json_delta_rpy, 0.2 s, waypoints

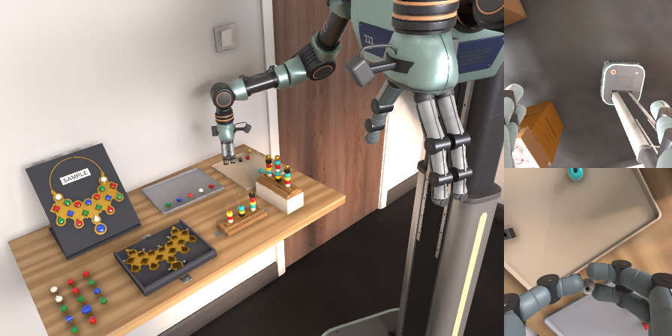R 388 -480 67, 0 0 -100, 21 98 0, 4, tips 0 -13 129, 12 7 130, -12 11 131. L 348 383 496, 0 0 -100, 0 -100 0, 126, tips 0 75 145, 12 -74 147, -12 -74 147. Base. Camera 630 745 739, -22 -84 -49, -95 29 -8

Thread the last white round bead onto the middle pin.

{"right": {"position": {"x": 6.0, "y": 38.0, "z": 23.2}, "rotation": {"roll": 0.0, "pitch": 0.1, "yaw": -19.0}, "grip": 0.00, "thumb": {"thumb_x": 0.0, "thumb_y": 2.3, "thumb_z": -1.3}, "index": {"index_x": 0.0, "index_y": 0.4, "index_z": 0.0}, "middle": {"middle_x": 0.0, "middle_y": -3.7, "middle_z": -1.8}}, "left": {"position": {"x": 0.7, "y": 0.8, "z": -0.5}}}
